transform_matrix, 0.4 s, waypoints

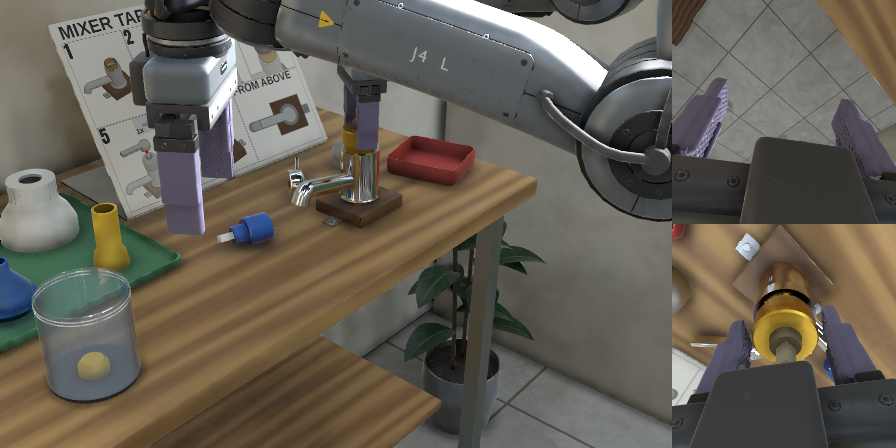R 341 -412 976, 0 0 -100, -34 94 0, 64. L 427 114 1134, 0 0 -100, 0 -100 0, 94. Base. Camera 238 740 1453, 11 -87 -48, -99 -12 0
right matrix: -0.940 -0.340 0.004 0.341 -0.340 0.940 0.004 -0.412 -0.005 0.002 -1.000 0.976; gripper: 0.064
left matrix: 1.000 0.000 0.001 0.427 0.000 -1.000 0.000 0.114 0.001 0.000 -1.000 1.134; gripper: 0.094
base: 0.000 0.000 0.000

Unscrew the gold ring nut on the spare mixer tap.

right matrix: -0.906 0.423 -0.003 0.340 0.423 0.906 0.003 -0.411 0.004 0.001 -1.000 0.975
